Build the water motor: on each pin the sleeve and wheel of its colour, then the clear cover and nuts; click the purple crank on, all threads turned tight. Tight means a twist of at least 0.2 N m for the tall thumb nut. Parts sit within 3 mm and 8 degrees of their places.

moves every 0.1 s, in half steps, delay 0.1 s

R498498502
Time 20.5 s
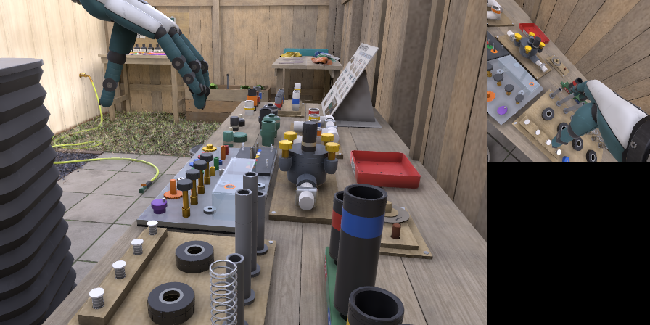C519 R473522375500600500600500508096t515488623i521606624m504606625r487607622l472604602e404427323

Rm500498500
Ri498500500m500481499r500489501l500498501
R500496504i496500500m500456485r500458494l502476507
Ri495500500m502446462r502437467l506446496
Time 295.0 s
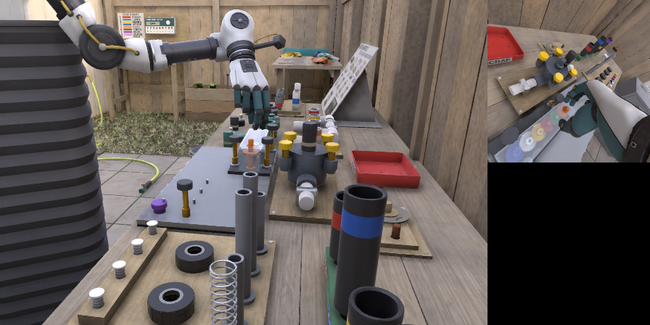C519 R507551464500600500529500404036t515521624i524572625m506573625r490541566l478539560e420513475

R441500381500488500500
R440500379500488500500
R437502376498488501500
R437502378500488500500
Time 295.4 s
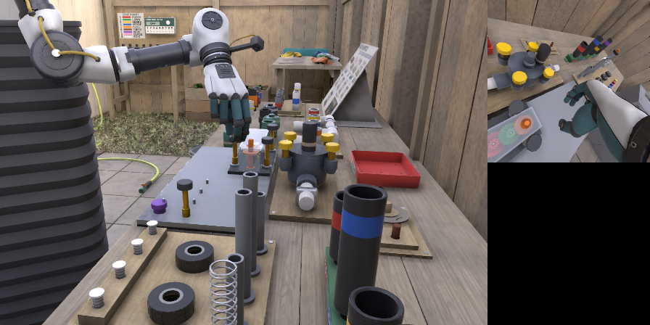C519 R495552440500600500537500407036t515521624i524572625m506573625r490541566l478539560e407517448

R439504382500488500500
R441504387500488500500
R448504402500490500500
R459506419500492500500
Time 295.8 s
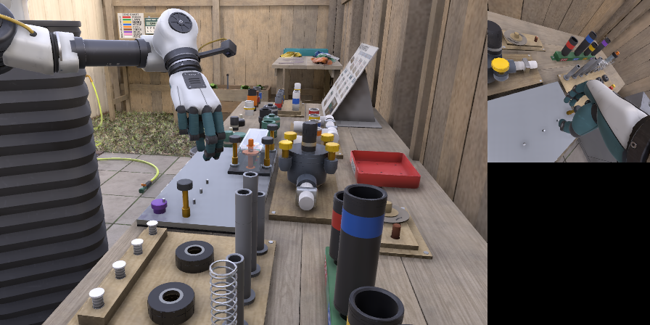C519 R483553416500600500544500410036t515521624i524572625m506573625r490541566l478539560e394502415

R472510444
R482514466499496503500
R490510484
R496504495
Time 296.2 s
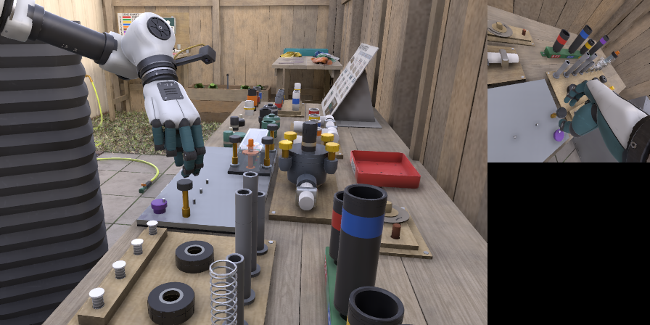C519 R477556404500600500548500412036t515521624i524572625m506573625r490541566l478539560e392481398

hold
hold
hold
hold
hold
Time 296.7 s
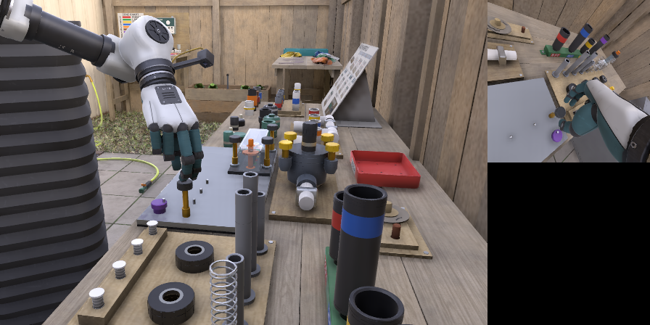C519 R476557403499600500549500413036t515521624i524572625m506573625r490541566l478539560e392481398

hold
hold
R503498503
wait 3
R503504503
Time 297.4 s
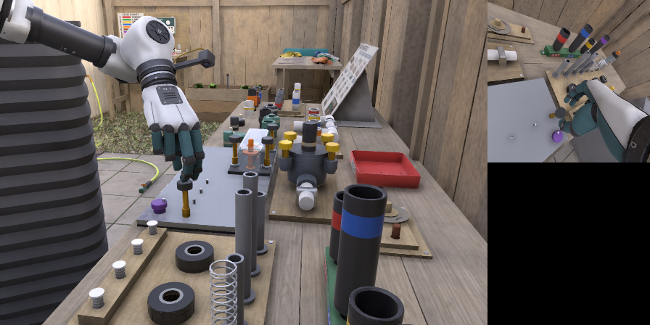C519 R477557403499600500549500413036t515521624i524572625m506573625r490541566l478539560e392482399

R505512502
R503520503
R501522504
R499518504
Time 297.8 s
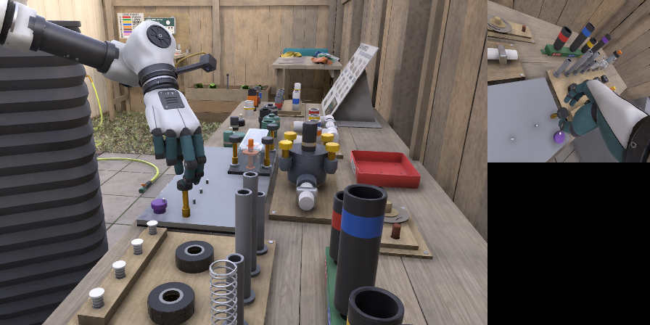C519 R477559403499600500549500413036t515521624i524572625m506573625r490541566l478539560e390487402

R499512503
R501506502
hold
hold
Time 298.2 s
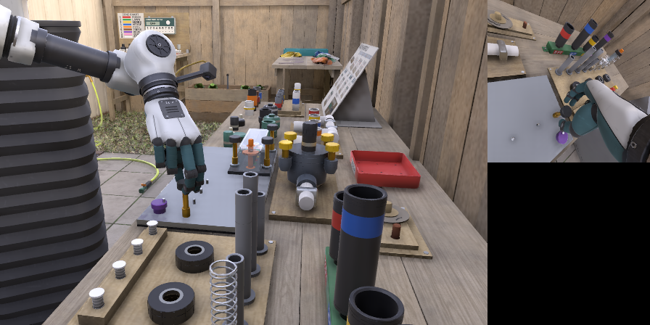C519 R477563403499600500549500413036t515521624i524572625m506573625r490541566l478539560e389492405

hold
Rt500504500i500496500m500495500
hold
Rt500504500i500496500m500495500
Rt500503500i500496500m500495500
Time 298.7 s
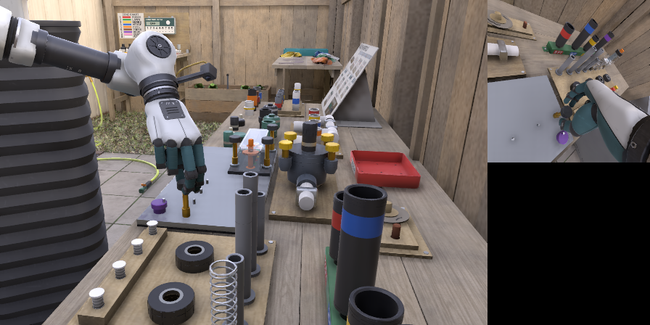C519 R477563403499600500549500413030t515524624i524569625m506569625r490541566l478539560e389492405

Rt500503500i500496500m500495500
Rt500503500i500496500m500495500
Rt500504500i500495500m500495500
Rt500499500i500495500m500500499
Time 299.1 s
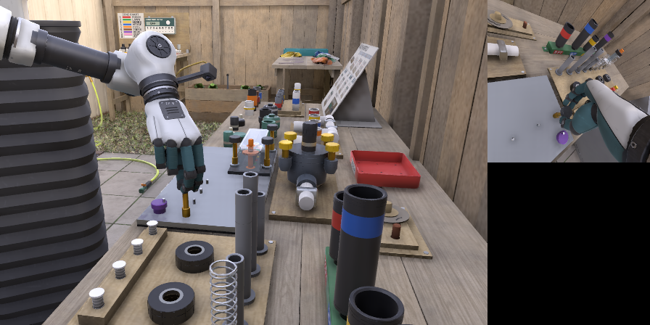C519 R477563403499600500549500413022t515527624i524564625m506564626r490541566l478539560e389492405

Ri500495500
Rt500505499i500499500m500496499
Rt501512498i499498499m500494499r500500498l501500498
Rt501511498i499499499r500500497
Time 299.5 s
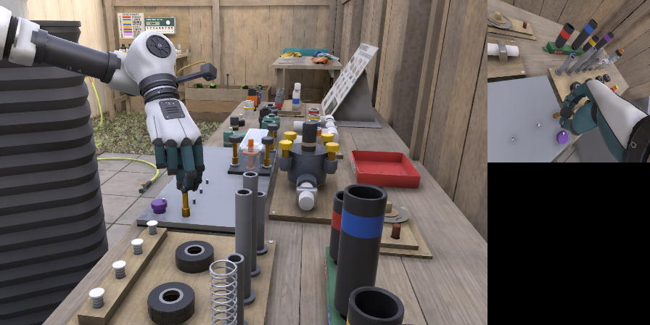C519 R477563403500600500549500413021t515526624i524561626m506563625r490541566l478539560e389492405

R499496503t501510498i499497499m500494498r500500497l501500497
R499492503t501510497i499495498r500500497
R501486502r500500497l500500498
R501482504t500511497m500493497r500500497l500500498
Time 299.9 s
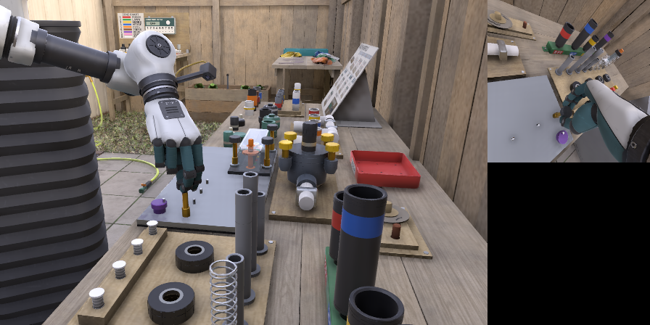C519 R477562403499600500549500413019t515528624i523562625m506563626r490540562l479540557e389491404

R501480504r500500497l500500498
R499480504l500501498
R501484502t501512497r500501497l500501498
R501490502l500501498
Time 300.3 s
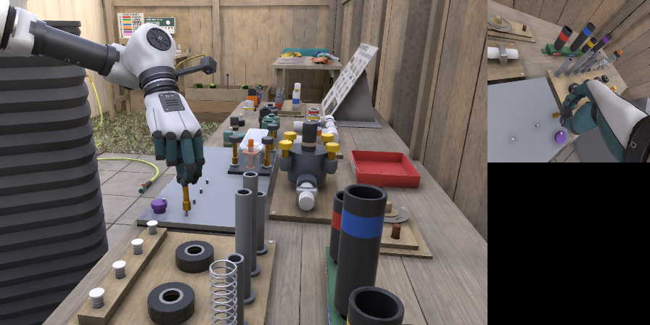C519 R477559403500600500549500413019t515528624i523561625m507562625r490540559l479540554e390488402

Rm499493497l500501498
Rt500513497r499501499
Rl500501499
R500496506500498500500m500492497r500502499
